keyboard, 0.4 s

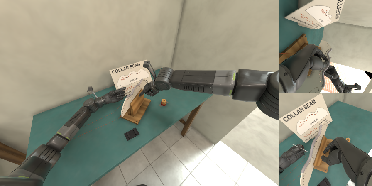R 3 389 447, -66 75 4, 41 32 86, 1, tips 15 35 124, 16 58 125, 6 43 74, -10 41 66, -22 39 59. L -109 386 497, 84 -55 -3, -37 -52 -77, 0, tips 15 -40 125, 16 -53 126, 6 -44 71, -10 -41 63, -21 -39 57. Base. Head 14 35. Camera 578, -1 65 76, 100 2 0

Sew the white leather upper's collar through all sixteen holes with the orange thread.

L> d6 w2 k1 q2 l3
